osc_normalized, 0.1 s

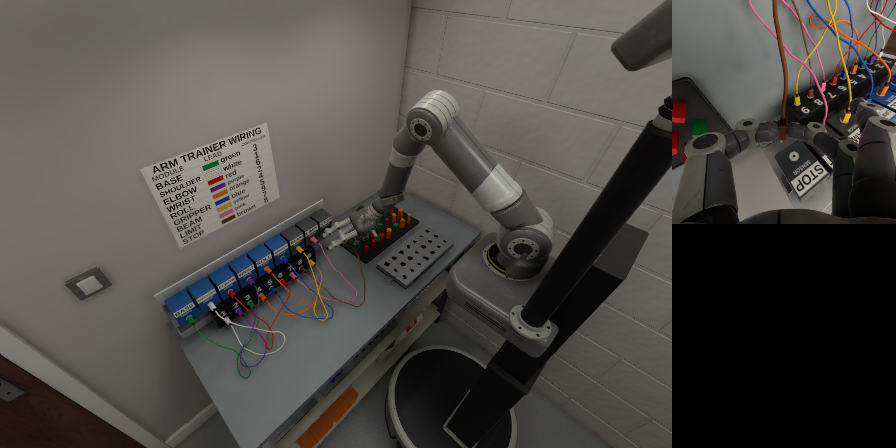R 591 139 176, 36 47 -81, 17 82 55, 6, tips 0 -18 156, 30 94 176, 0 12 160, -30 95 176. Base. Camera -53 759 1084, 56 -49 -67, -68 -74 -2

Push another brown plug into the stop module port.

[0.072, 0.017, 0.019, 0.016, -0.004, 0.092, 1.00, 0.000, 0.000, 0.000, 0.000, 0.000, 0.000, 0.000, 0.000, 0.000, 0.000, 0.000, 0.000, 0.000, 0.000, 0.000]
